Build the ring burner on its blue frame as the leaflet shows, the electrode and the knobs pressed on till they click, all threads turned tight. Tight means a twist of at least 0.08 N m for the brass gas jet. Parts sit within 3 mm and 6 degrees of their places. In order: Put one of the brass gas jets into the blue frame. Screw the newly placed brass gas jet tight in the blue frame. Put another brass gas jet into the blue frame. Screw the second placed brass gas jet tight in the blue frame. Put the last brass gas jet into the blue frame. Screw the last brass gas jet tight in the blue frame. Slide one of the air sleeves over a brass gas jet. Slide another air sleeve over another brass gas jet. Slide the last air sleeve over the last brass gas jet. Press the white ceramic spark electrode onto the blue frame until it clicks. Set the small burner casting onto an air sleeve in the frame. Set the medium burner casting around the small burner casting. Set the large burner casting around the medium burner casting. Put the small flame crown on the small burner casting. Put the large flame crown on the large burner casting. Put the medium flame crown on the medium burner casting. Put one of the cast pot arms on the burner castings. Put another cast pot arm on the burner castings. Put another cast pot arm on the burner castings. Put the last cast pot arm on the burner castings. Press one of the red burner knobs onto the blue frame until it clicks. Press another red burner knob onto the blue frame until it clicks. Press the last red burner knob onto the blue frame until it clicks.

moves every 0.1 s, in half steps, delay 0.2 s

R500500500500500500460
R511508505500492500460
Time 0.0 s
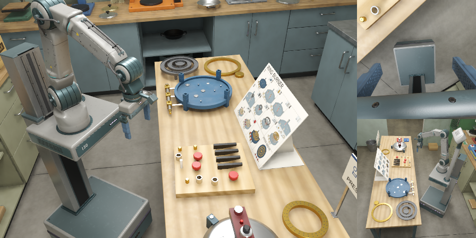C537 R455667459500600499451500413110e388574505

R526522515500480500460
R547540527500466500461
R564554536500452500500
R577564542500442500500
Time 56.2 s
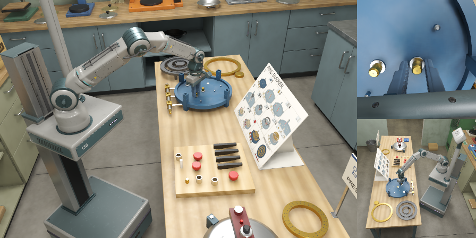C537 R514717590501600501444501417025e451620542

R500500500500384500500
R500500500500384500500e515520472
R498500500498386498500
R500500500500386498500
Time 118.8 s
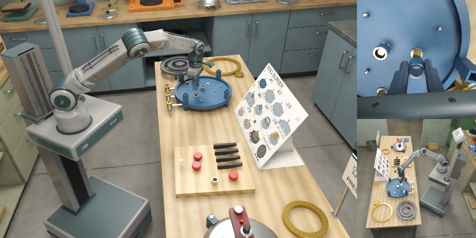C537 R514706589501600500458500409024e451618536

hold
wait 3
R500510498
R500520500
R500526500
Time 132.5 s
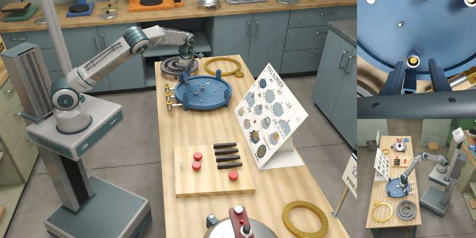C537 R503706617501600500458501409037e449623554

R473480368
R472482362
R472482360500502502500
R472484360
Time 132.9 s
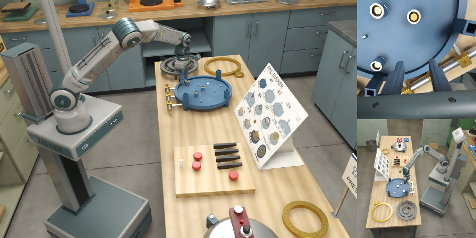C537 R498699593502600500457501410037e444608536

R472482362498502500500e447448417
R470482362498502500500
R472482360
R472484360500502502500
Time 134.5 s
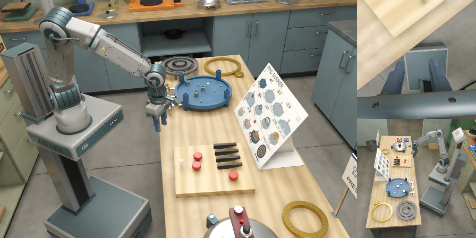C537 R473685478501600500452500412037e399581489

R492496461
hold
R500500500
hold
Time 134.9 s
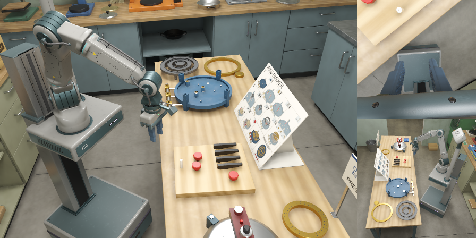C537 R470683464501600499452500412037e395582484

B500500501
B496500507
R500500500 B490500519
B482499535
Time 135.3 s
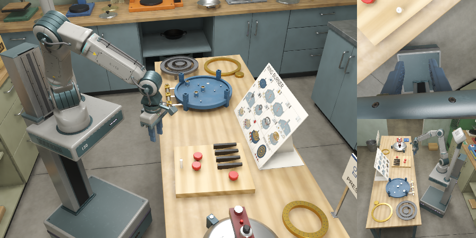C537 R470683465501600499452499412037e395582484

R498498504 B475499549
B470498560
B465498567
R500500502 B462497574
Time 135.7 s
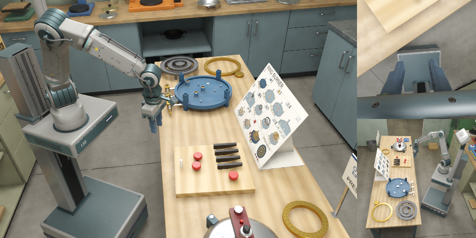C537 R469683481501600499461499408037e393582490

B460497576
B460497578
B461497574
B463497570
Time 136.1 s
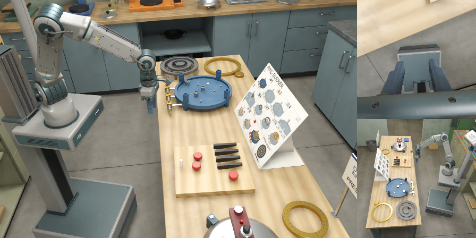C537 R464683509501600499479499402037e387582505

B467498562
B473498551
R502500496 B480499538
B486499526
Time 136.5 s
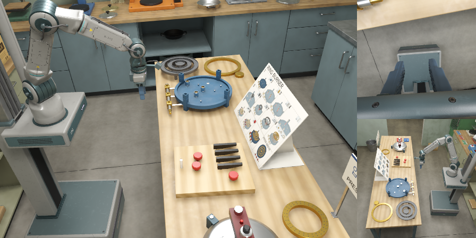C537 R449683540501600499502499400037e376582518

B493499512
R502500498 B500499507
B505499511
B509500523
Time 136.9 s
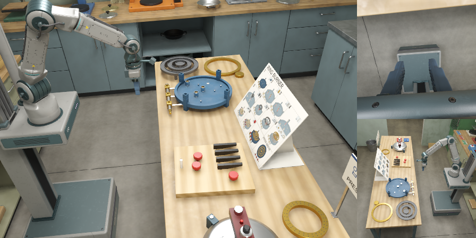C537 R444683548501600499508499400037e371582522

R498500502 B512500537
B515500548
B518500556
R500500502 B522501563
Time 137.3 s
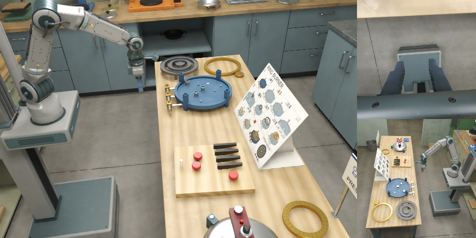C537 R447683557501600499515499401037e375582525

B524501571
B526502578
B528502583
B529502586
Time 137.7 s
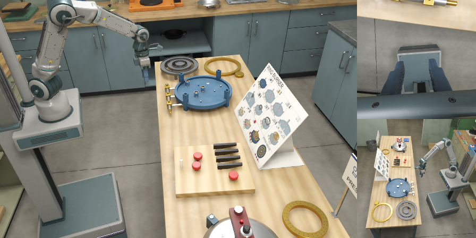C537 R451683578501600500530499404037e385582537

R500500502 B530503588
B530503590
B530503588
B529503584
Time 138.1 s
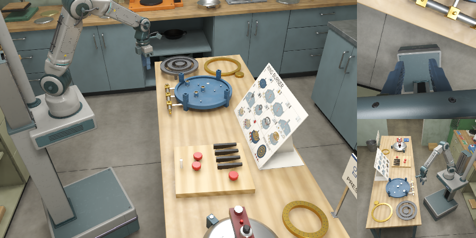C537 R448683615501600500554499416037e395582556

B528503581
B527503575
B525502568
B522502560
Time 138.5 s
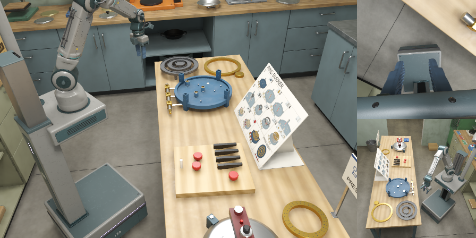C537 R438683647501600500572499431037e400582577

R502500498 B518502552
B515501543
B512501532
R502500498 B509501523
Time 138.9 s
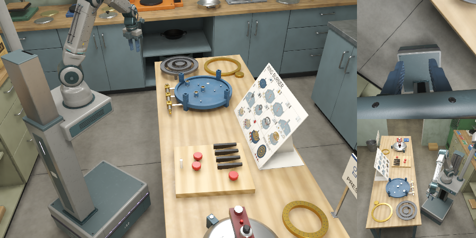C537 R426683668501600500583499444037e401582594

B505501514
R502500498 B502501503
B503501492
B508501481
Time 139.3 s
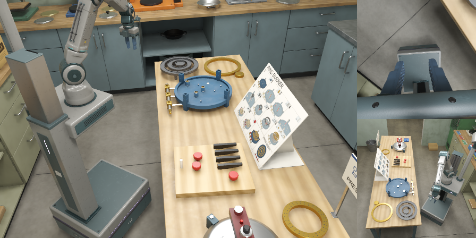C537 R421683675501600500586499449037e400582600

B513501469
B517500458
R502500500 B521500448
R502500498 B524499440
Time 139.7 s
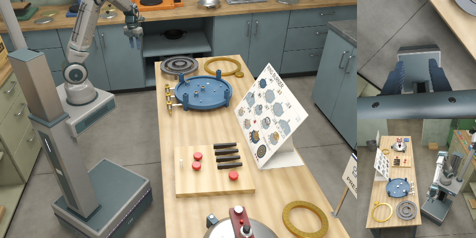C537 R429683674501600500583499445037e403582601

R502500500 B528499432
B531498424
B533498419
R502500500 B535497414
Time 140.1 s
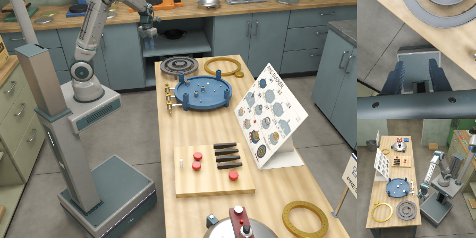C537 R452683669501600500573499432037e414582601

R502500498 B536497412
R502500498500502500500 B537497410
B537496410
B537496411
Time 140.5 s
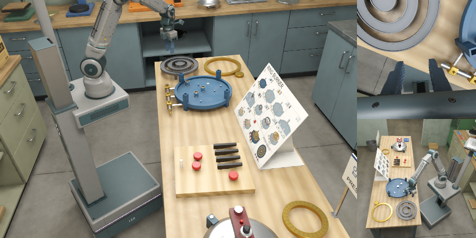C537 R484683655501600500555499417037e430582598

B536496415
B535497421
B532497426
B530497432
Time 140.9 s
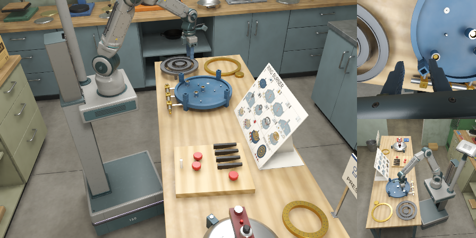C537 R511683632501600500532499405037e445582590

R498500500 B527497439
B523498449
B519498459
R498498502 B515498468
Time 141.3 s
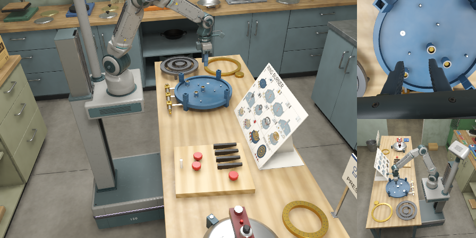C537 R529683610501600499513499401037e456582581

B511499477
B506499487
R498500502500498500500
hold
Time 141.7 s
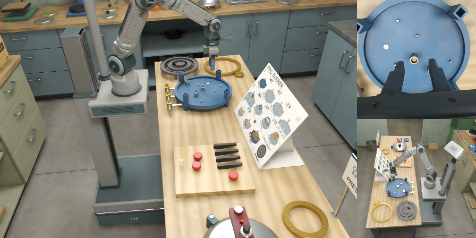C537 R536683599501600499505499400037e462582576

hold
hold
R491504475500500500492 B500500500
R482508444
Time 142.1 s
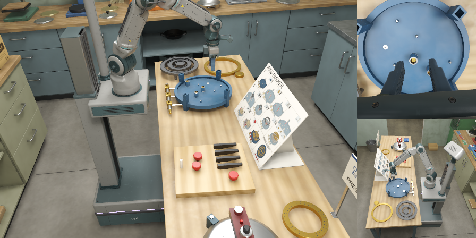C537 R536683599501600499505499400037e462582576

R473514408
R466518387
R461520373500498500500
R458522368
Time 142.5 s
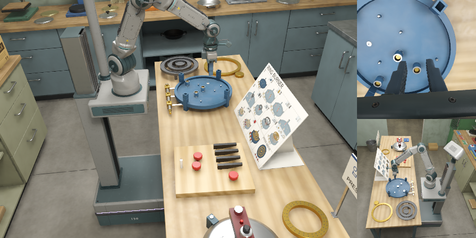C537 R533685589501600499505499400029e459581573

R458522366e471504453
R460522365
R460522365
R458522366500498500500
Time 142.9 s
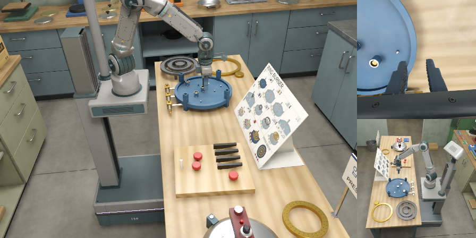C537 R523690558501600499506499400029e452580565

R458522366
R458522366
R460522365e482528438
R460522365e481532434
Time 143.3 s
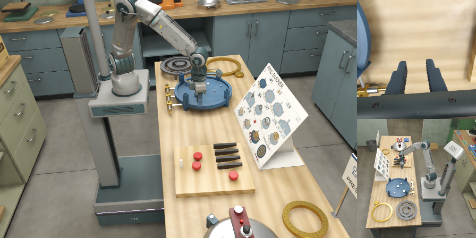C537 R515694534501600500507500400029e447583555

R458522366498498500500e481536434
R458522366e481540436
R460522367
R458522366
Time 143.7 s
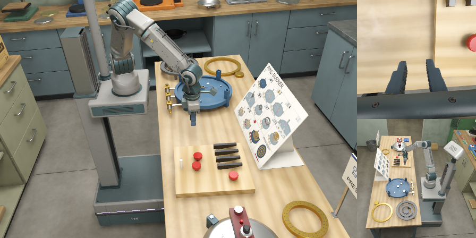C537 R505699502500600499508499400029e443590541

R461522369
R462520379
R470516403500498500500
R479512428
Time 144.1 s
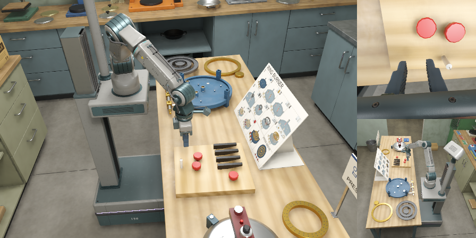C537 R496704474500600499508499400029e440600528

R490506461
hold
hold
hold
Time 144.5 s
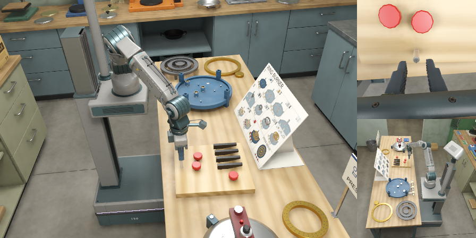C537 R492706461500600500509500400029e439609520

R500514500
R500530500e499514490
R500544502e501520486
R500548502e503520486
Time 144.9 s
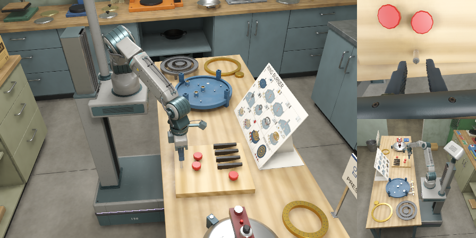C537 R492708461500600499509499400029e439609520

R500544502e505518489
R500534500e505516491
R500522500e504510496
R500510500e502504498
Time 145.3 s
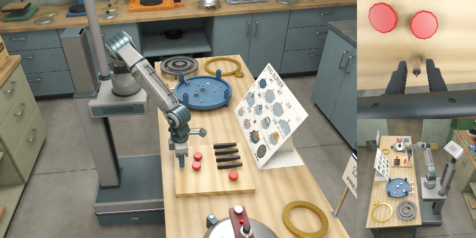C537 R492717462500600499509499400029e440613517

hold
hold
R500500500500500500471
hold
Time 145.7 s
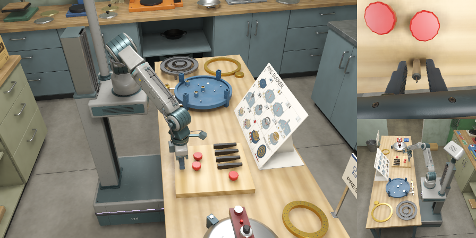C537 R492719462500600499509499400029e440615516

hold
hold
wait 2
R500474504
R503450514
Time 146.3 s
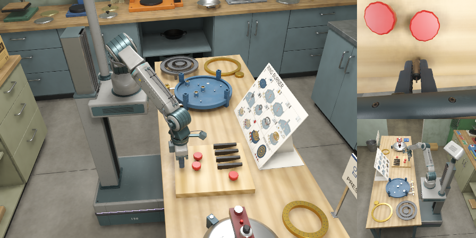C537 R492719461500600499509499400011e440615516

R508444539
R515458571
R526476602
R531488624e509446553
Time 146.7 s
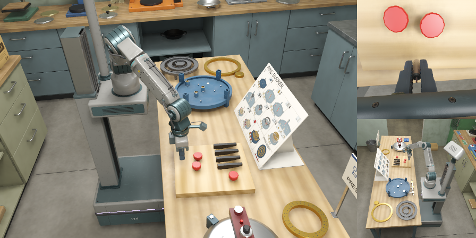C537 R493711467500600499509499400011e439609520

R532494633e514450555
R532494635e518454558
R534494637e522458560
R534496637e524462560
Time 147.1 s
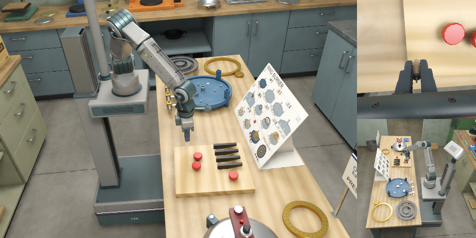C537 R500708492500600499509499400011e442597531

R532494635e526466558
R532494635e526470558
R534494635e526476558
R534496635e528480555
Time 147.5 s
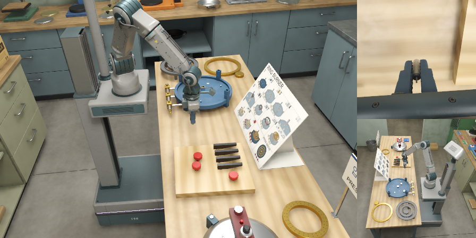C537 R507707521501600499509499400011e447589544

R534496635e530484555
R532494635e532488553
R534494635500500500500e531492551
R534494635
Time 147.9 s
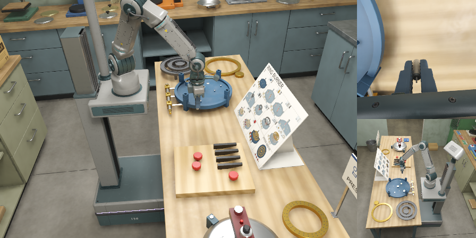C537 R515706549501600499509499400011e453585556

R534496635
R532494633
R531494628
R528496614
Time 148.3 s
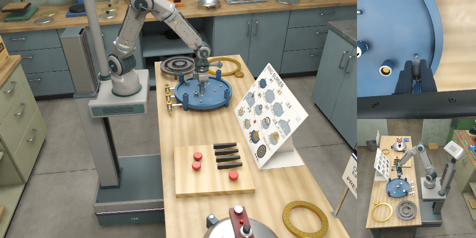C537 R522705578501600499509499400011e460583567

R520498582
R513500551
R510500535e515506507
R510502539e517508508
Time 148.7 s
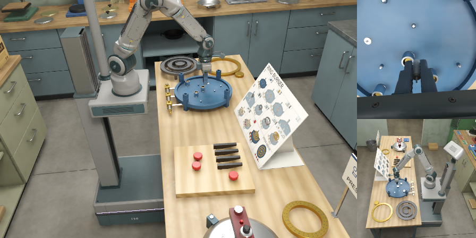C537 R527704599501600499509499400011e467584576

R514506563e526514521
R521510588
R521512588
R517512569
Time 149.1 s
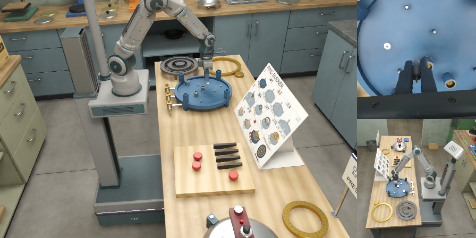C537 R530705610501600500509500400011e471586579

R510506535
R503502512
hold
hold
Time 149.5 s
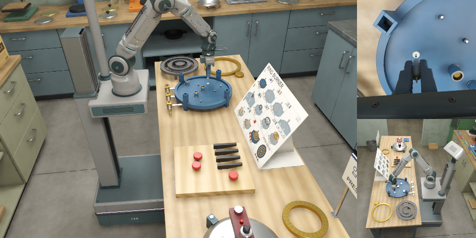C537 R533707622501600499509499400011e478590586

hold
R500510500
R500522500
R500528500
R500528500
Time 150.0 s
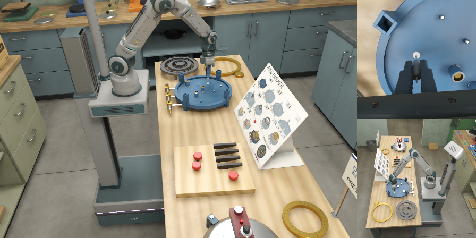C537 R533708622501600500509500400011e478590586

R498524500
R498520500
R500512500
hold
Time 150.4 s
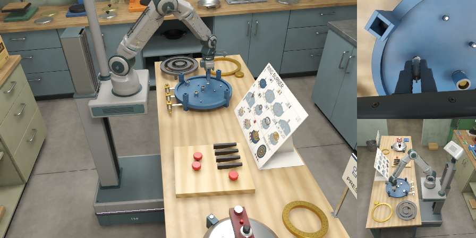C537 R533714622501600500509500400011e481593587

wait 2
R500510500
R500518500
R500526500
R500530500
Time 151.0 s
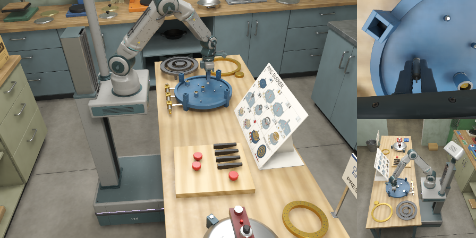C537 R533715622501600500509500400011e482593587

R500532500
hold
hold
hold
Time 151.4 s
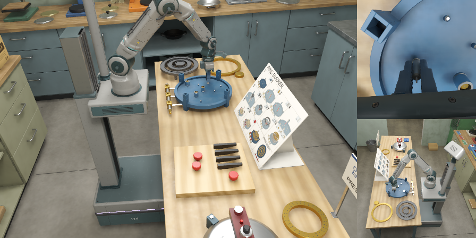C537 R533715622502600500509500400011e483594587

R500520500
R498510500
R498504500
R498498500
R498496500
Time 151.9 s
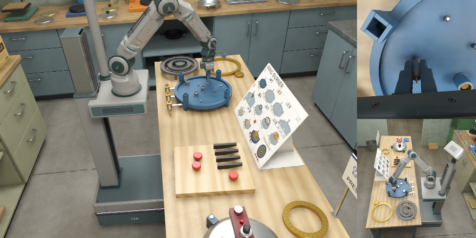C537 R533715622502600500509500400011e482594587

hold
hold
R498496500500500502514
hold
hold
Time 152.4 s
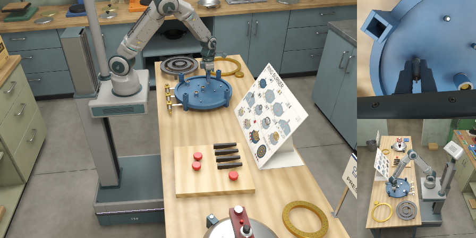C537 R533715622502600500509500400011e482593587

hold
hold
hold
R500500500
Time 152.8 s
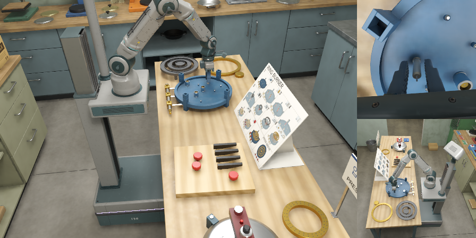C537 R533715622501600500509500400025e482593587

hold
R500486500
R500458500e479482490
R498430502e463472490
R495414509500498500500e453466495
